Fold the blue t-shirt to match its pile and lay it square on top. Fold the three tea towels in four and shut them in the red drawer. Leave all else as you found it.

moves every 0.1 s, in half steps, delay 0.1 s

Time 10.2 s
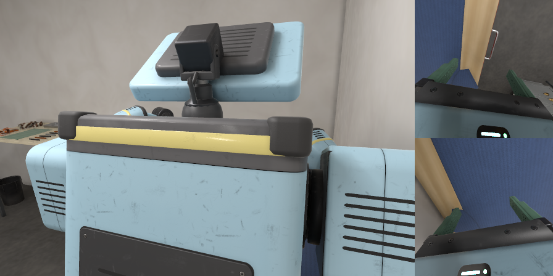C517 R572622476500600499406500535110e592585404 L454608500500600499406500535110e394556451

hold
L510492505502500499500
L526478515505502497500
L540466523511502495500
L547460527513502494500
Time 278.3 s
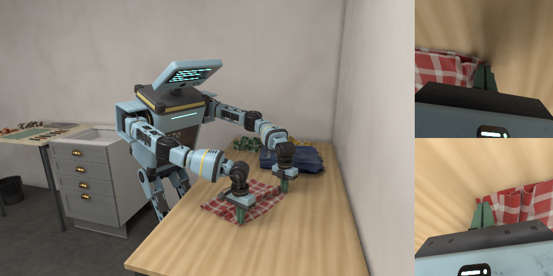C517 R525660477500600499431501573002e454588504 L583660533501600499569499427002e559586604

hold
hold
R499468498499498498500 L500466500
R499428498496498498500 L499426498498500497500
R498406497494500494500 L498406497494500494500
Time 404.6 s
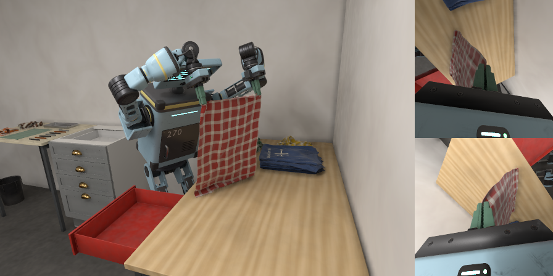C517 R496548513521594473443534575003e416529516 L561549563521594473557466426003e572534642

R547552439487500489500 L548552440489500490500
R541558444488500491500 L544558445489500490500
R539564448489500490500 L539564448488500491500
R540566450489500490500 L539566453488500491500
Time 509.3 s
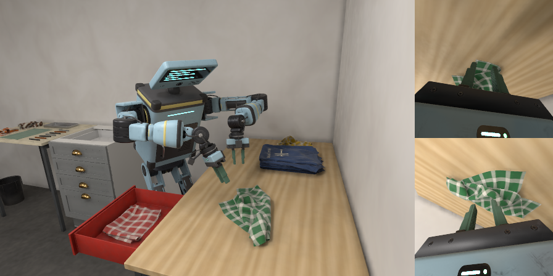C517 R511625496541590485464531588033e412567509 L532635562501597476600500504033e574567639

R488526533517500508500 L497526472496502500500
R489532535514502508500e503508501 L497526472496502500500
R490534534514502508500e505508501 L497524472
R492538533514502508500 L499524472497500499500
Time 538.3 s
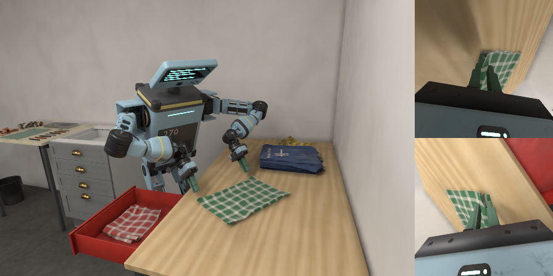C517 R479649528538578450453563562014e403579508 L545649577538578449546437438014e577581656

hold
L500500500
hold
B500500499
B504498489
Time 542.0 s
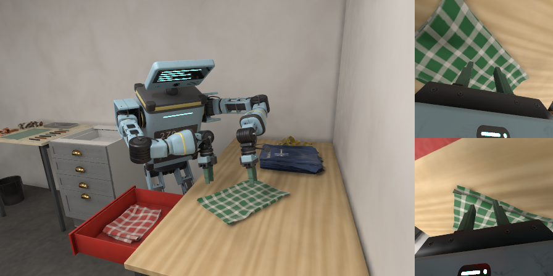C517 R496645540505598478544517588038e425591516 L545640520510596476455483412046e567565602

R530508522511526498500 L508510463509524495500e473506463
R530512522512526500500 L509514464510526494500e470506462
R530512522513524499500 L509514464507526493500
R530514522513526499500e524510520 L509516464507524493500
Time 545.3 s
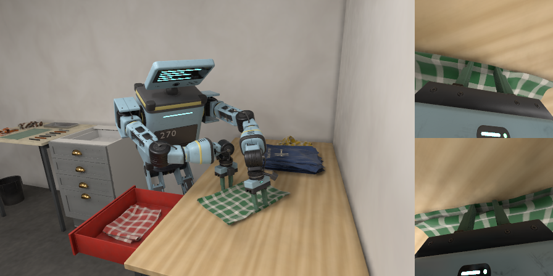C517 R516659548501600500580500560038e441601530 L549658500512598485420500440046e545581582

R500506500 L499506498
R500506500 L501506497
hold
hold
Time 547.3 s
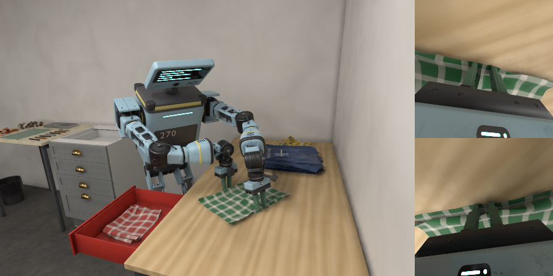C517 R516660548501600499580500560013e440602530 L549659499513598484420500440021e545582582

R501506502503500501494 L500508500500500500491
hold
R500506500500500500497 L501508502500500500494
hold
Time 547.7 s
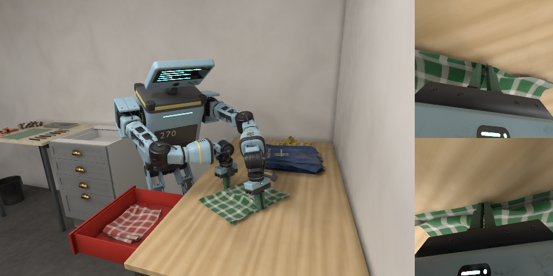C517 R516660548501600500580499560000e440602530 L549659499513598484420500440008e545582582

L501508502503500501497
hold
L500508500500500500500
hold
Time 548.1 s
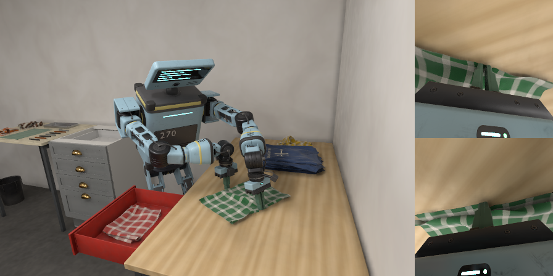C517 R516660548501600500580499560000e440602530 L549659499512598484420500440007e544582581

L500508500500500500497
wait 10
R502500499
R501498502501500502500
R501496502
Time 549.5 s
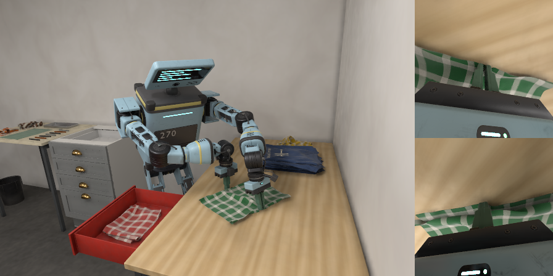C517 R516659548500600500580500560000e441601530 L549659499513598484420500440006e545582582

R502492499501502502500
R502494499
hold
hold
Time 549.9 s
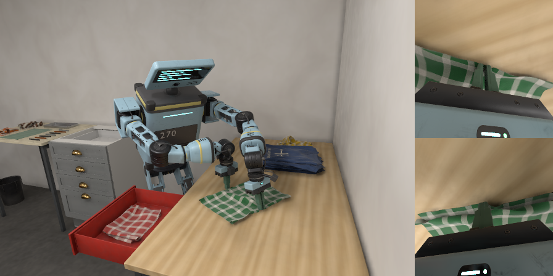C517 R516658548500600500580500560000e441601531 L549659499513598484420500440006e545582582

R500500500500500500540
R502498499500498500540
R502498499500498500540
R503498501500500500530
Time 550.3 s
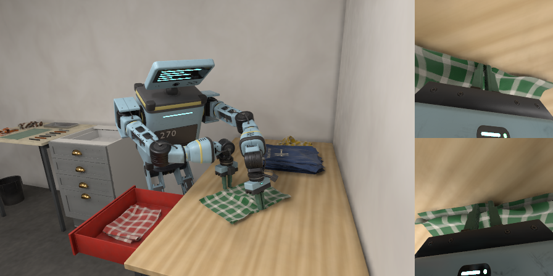C517 R516658548500600500580500560035e441601531 L549659499513598484420500440006e545582582

hold
R502498499
hold
hold
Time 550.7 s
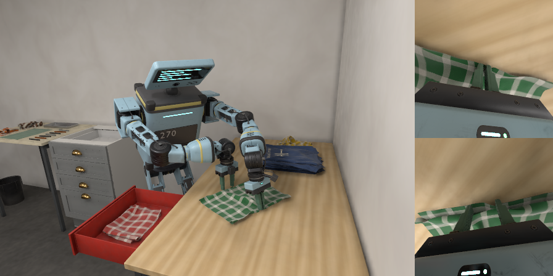C517 R517657548500600500580500560051e442600531 L549659499513598484420500440006e545582582

hold
R505500501500506500500
R508498502500514500500
R509498499503516501500
R508498498504516502500
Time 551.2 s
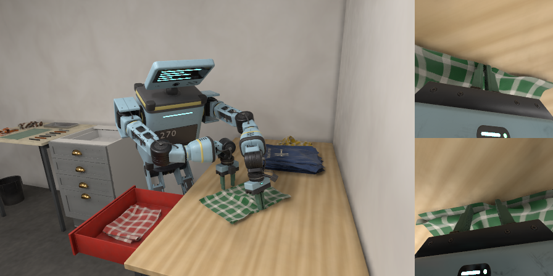C517 R518657548500600501584500555051e443600532 L549659499513598484420500440006e545582582

R509500495504514502500
R510502494503514501500
R507504496
R503504498500504500500
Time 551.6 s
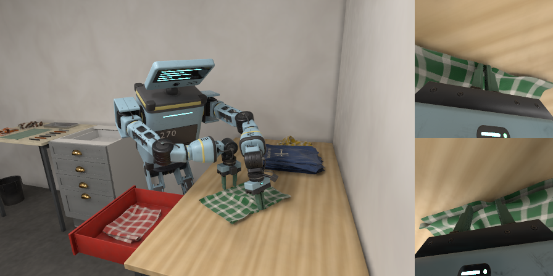C517 R519657547499600503589500546051e444600533 L549659499513598484420500440006e545582582

R501506497
R501508497
hold
hold
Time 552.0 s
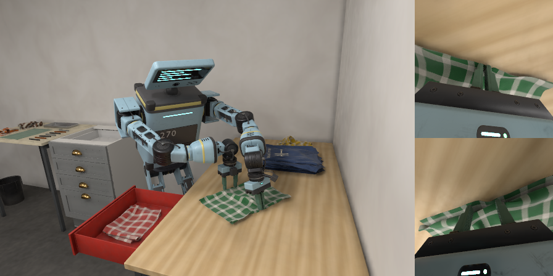C517 R520658547499600503590500544051e444601534 L549659499513598484420500440006e545582582

hold
R500502500
R500504500
R502508499
R502508499
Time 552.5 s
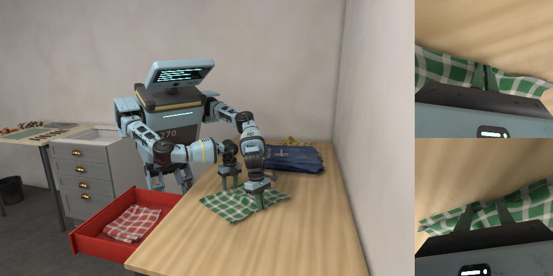C517 R520659547499600503590500544051e444601534 L549659499513598484420500440006e545582582

R500508500
R500508500
hold
hold
R500502500497500507500
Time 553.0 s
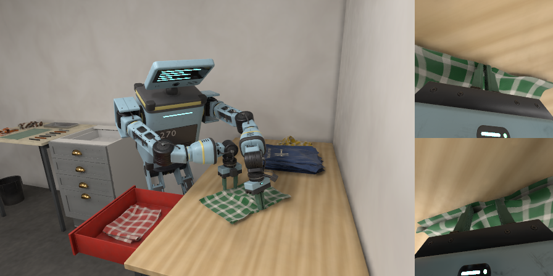C517 R520659547499600503590499544050e444602534 L549659499513598484420500440006e545582582

R499502498496498512500
R501504495496498509500
R504506491499500505500
R506506487
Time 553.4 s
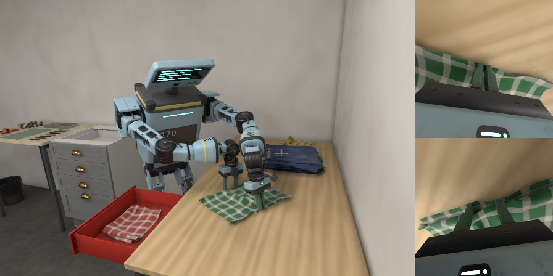C517 R520659547494600501589505545050e447600536 L549659499513598484420500440006e545582582

R505506485
R504508488
R502508492
hold
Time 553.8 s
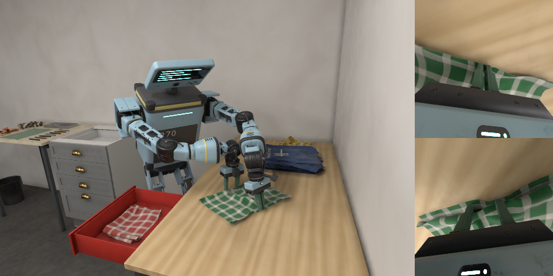C517 R521659545494600501589505545050e448599537 L549659499513598484420500440006e545582582

hold
R502502492498502497500
R503498489498502492500
R503496493498500492500
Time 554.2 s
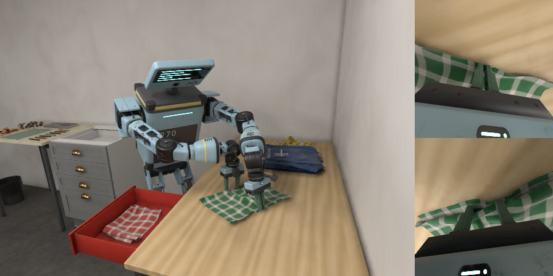C517 R522659544497600500590502544051e447600535 L549659499513598484420500440006e545582582

R500496500497500495500
R495496508495500496500
R492498510493500497500
R494500509495500499500
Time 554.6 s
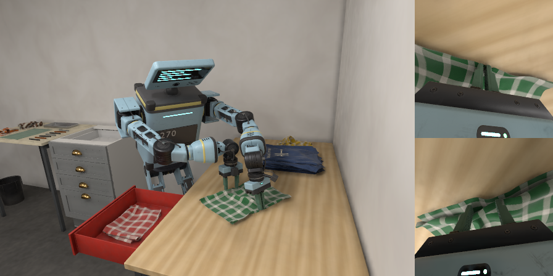C517 R521658545501600497590501544051e444600533 L549659499513598484420500440006e545582582

R494502506497500499500
R498504504
R498506501499500498500
hold
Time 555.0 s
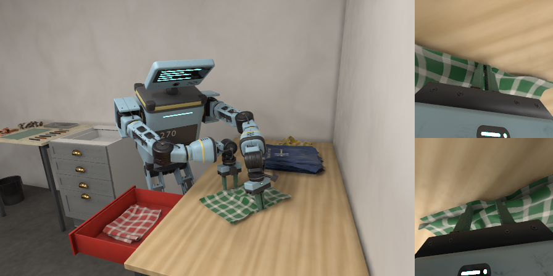C517 R520658546501600495590501544051e444601533 L549659499513598484420500440006e545582582

hold
hold
hold
R503498501493502497500
R505496501484502493500
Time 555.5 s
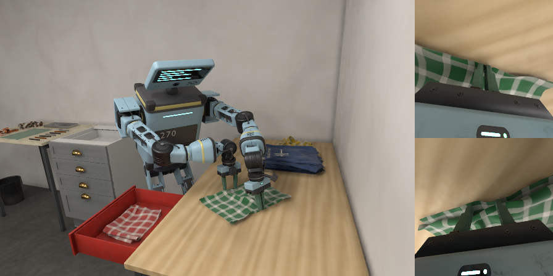C517 R520658546503600493590501544051e443601533 L549659499513598484420500440006e545582582

R505494501483502492500
R503496501485502491500
R502500499486500492500
R502502496487500494500
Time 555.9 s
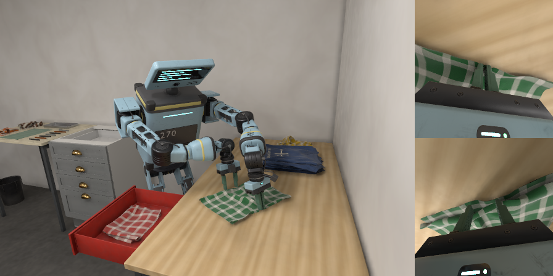C517 R521657546509598481590500543051e443601532 L549659499513598484420500440006e545582582

R502502496488500496500
R501502497491500496500e501494497
R502502499493500497500
hold
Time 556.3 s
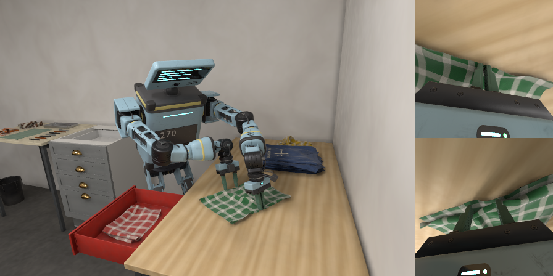C517 R521658546512596473590500543051e443600532 L549659499513598484420500440006e545582582

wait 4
R499502498
hold
hold
hold
R502502499
R501504497
R501506497
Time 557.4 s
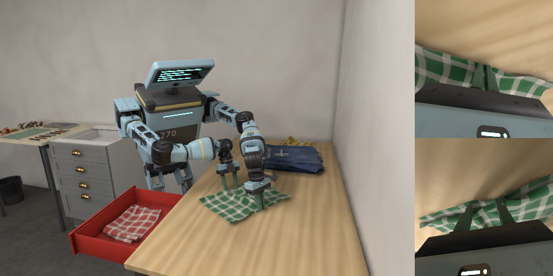C517 R521658546512596473590501543051e443601532 L549659499513598484420500440006e545582582

R501508497
R502508499
R501508497
hold
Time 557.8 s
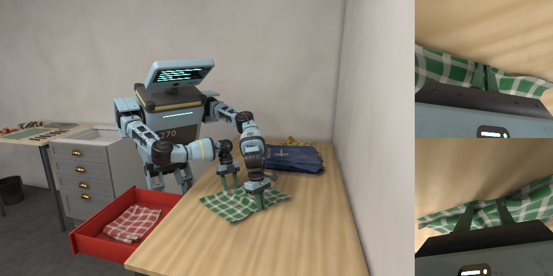C517 R521659545513595473590500543050e443601532 L549659499513598484420500440006e545582582

R501508497
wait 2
R507508500501500502491
R511508503
R512508504500500500500
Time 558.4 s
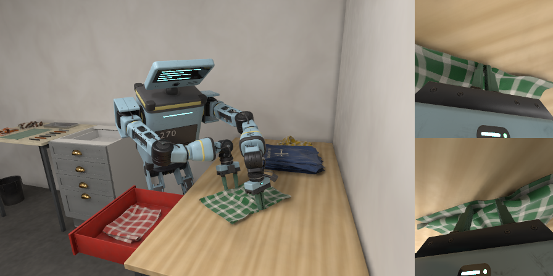C517 R522659546512596474590500543044e443601532 L549659499513598484420500440006e545582582

R512508504500500500491
R513510506
R513510506502500499491
R513510506
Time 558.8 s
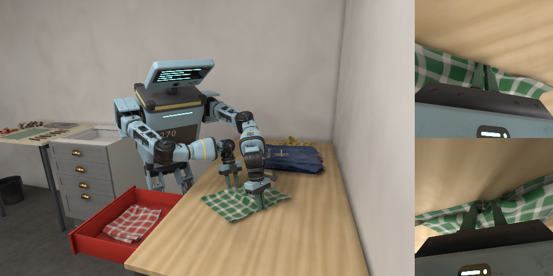C517 R525659547513596474590500543026e445601534 L549659499513598484420500440006e545582582

R513510506500500500491
hold
R504510502502500499493
hold
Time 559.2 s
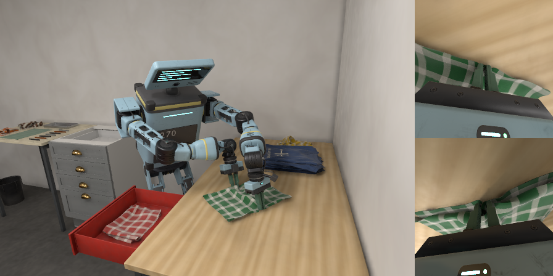C517 R527659548513595473590499543009e447601536 L549659499513598484420500440006e545582582

R500510500500500500497
hold
hold
hold
R491502501505498504497 L501500502
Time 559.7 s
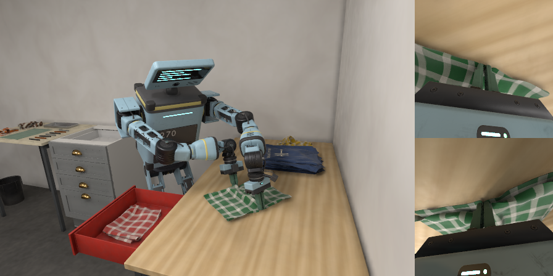C517 R527659548514595473590499543004e447601536 L549659499513598484420500440006e545582582

R483494499508496505500 L502492503501500502500
R480486498509496504500 L504482502501500502500
R482478502508498505500 L503478501501502502497
R485478502508498505500 L503476501
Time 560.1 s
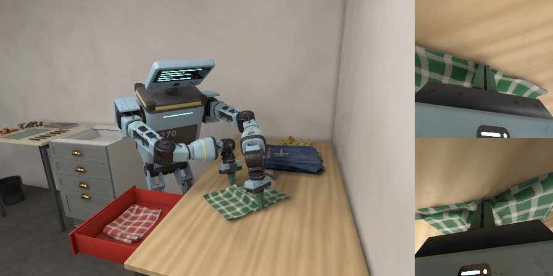C517 R524657547512597478589499545003e445601534 L549658499512598484420500440002e546581582

R489476502508498505500 L501476502
R496474500508498505500 L501472502502500499500
R499470503508498502500 L499468503502502499500
R499466503507498500500e499480491 L498464501503504498500
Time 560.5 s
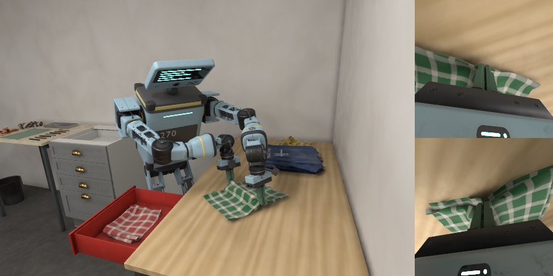C517 R521652548509598483589500546003e444599532 L550652500512598485420500440002e547578583

R500462504509498499500 L499462503504504495500
R503458505511498498500 L498458501503506493500
R503458505510498496500 L497458502506508494500
R503456505510498494500 L497456502506508494500
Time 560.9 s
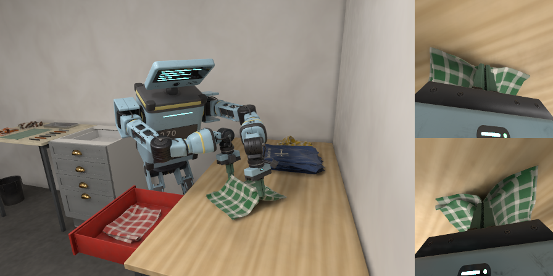C517 R522642548510599491588495547003e443594529 L549642500515598487417505444002e548571583

R502458508510498494500 L497458502505508492500e495470496
R504462510509498495500 L498460501504508491500e493466497
R505466509509498495500 L499464503506506491500e491476496
R505468509507498493500 L500468504505506492500e494482494
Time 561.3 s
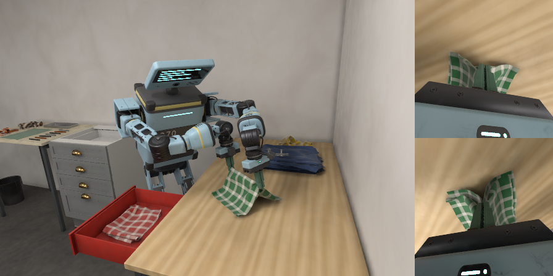C517 R523633550515599498587488548003e442592528 L549632500520597489415512449002e547565582

R506474510507498493500 L502474503505506492500
R510472513507500493500 L505474504505504492500
R511476514506502494500 L505478509505504492500
R513476518505502492500 L507474512504506491500
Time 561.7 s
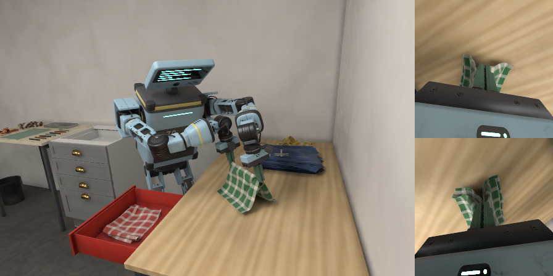C517 R524627552520598504586481547003e442591528 L549626502525596492414519453002e546561582

R515478521506504491500 L509476515504506491500
R519478524506504491500 L510478517504504491500
R522478524505504492500 L510478517504504491500
R525480525505506492500 L513480520505504492500
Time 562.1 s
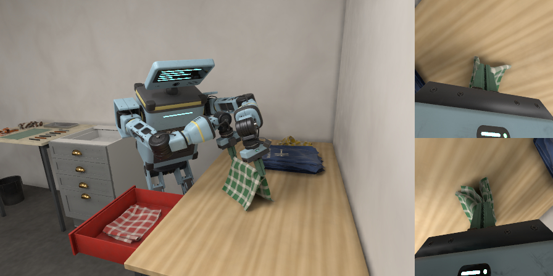C517 R528621557526596507586474544003e445590529 L551621505532595493413526457002e548557585

R526482527505506490500 L515480521505504492500
R528482530505506490500e513494511 L516482523504504491500
R528484530505508490500e515492512 L517484525504504491500
R530486533505508490500 L518486526504504491500
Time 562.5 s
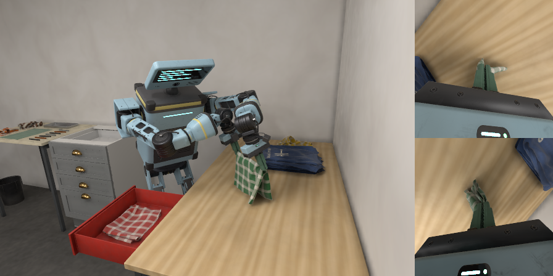C517 R533618562532594509586467539004e447589531 L554617509537593495414532461002e551555587

R533486534505508490500 L519488528504504488500
R533490534505510490500 L520490530504504488500e513480518
R531490532503510489500 L519490528504502491500e511478519
R520494521502506492500 L510494517e507488512
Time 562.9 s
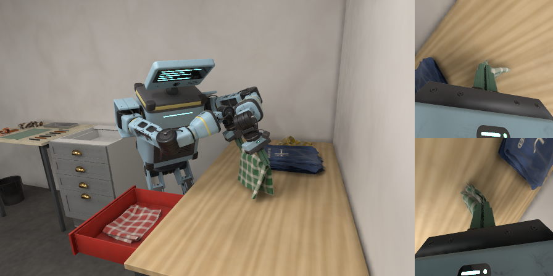C517 R540615569540591510586459532004e451589536 L559614515544589496416540464002e554551591

Le503498505
hold
hold
hold
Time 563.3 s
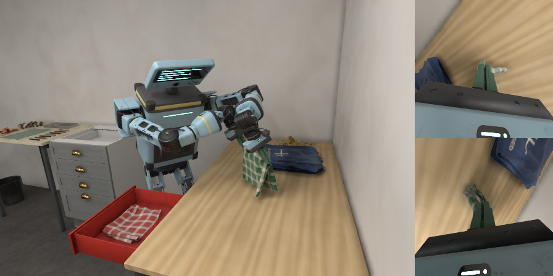C517 R543614572543590509585456529004e452589537 L560613517546589497416542465002e555549593

hold
hold
hold
hold
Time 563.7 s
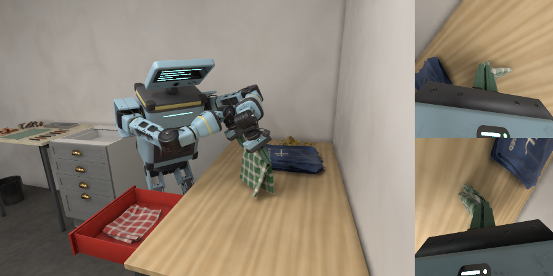C517 R543614572543590509585456529004e452589537 L560613517546589497416542465002e555549593

hold
hold
hold
hold
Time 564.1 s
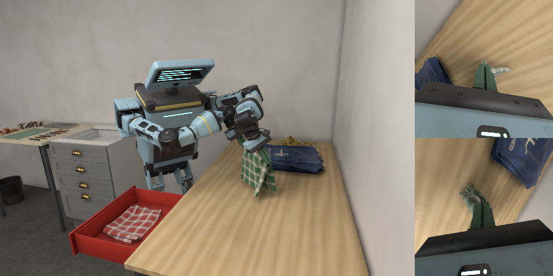C517 R543614572543590509585456529004e452589537 L560614517546589497416542465002e555549593

hold
hold
hold
hold
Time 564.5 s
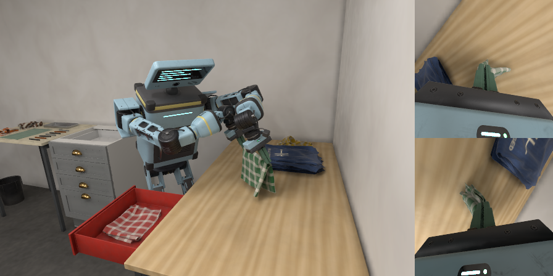C517 R543614572543590509585456529004e452589537 L560614517546589497416542465002e555549593

hold
hold
hold
hold
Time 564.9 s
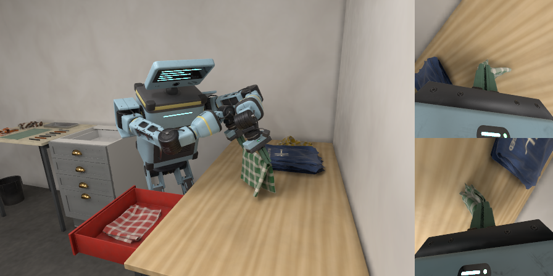C517 R543614572543590509585456529004e452589537 L560614517546589497416542465002e555549593

hold
hold
hold
hold
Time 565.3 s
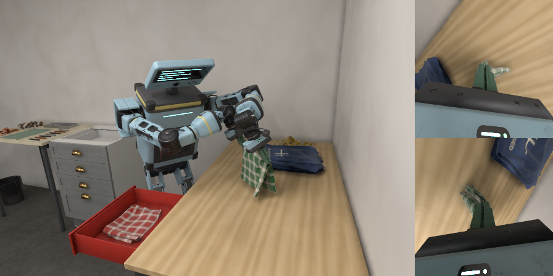C517 R543614572543590509585456529004e452589537 L560614517546589497416542465002e555549593

R498510501 L499510498501500497500
R496518500501500497500 L497518499501500495500
R495520499 L496522498501500495500
R495520499502500496500 L495520496501500495500
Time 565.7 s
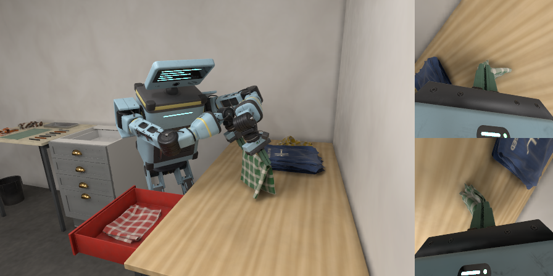C517 R542617572544589510585455529004e451592537 L560617517548587497418544465002e554551591

R496522500501500495500 L495520499501500495500
R496520500 L496518500500500496500
R497510499501500497500 L497512499500500496500
hold
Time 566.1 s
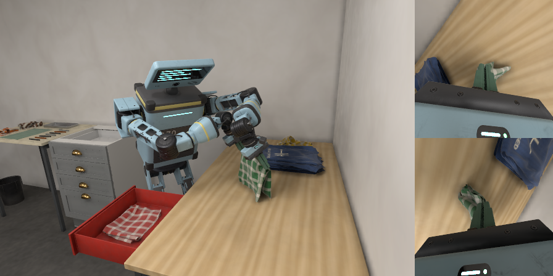C517 R541621572547588510583453529004e449595536 L559620517552586498419548465002e553553590

R500500500 L500500500500500500500
hold
hold
hold
hold
